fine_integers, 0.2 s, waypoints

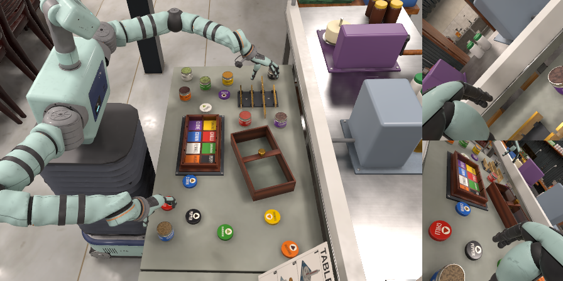R 350 -400 953, 0 0 -100, 70 71 0, 81, tips 13 -10 103, 18 89 104, 3 90 105. L 708 232 953, 11 0 -99, -99 0 -11, 81, tips 13 10 103, 18 -89 104, 3 -90 105. Base. Camera 574 -879 1873, -6 64 -77, 100 4 -5
34998,-40026,95287,-11942,-29048,-1,8060,1266,-1042,10328,1777,8902,10426,342,8964,10527,70752,23154,95263,-21692,21638,-1256,8060,1270,1042,10328,1782,-8904,10426,343,-8953,10525,0,0,0

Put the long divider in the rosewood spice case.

34997,-40068,95422,-11945,-29054,7,8060,1258,-1031,10331,1784,8896,10429,337,8960,10529,70768,23114,95420,-21688,21640,-1262,8060,1271,1034,10331,1782,-8903,10426,343,-8953,10525,-1,9,0
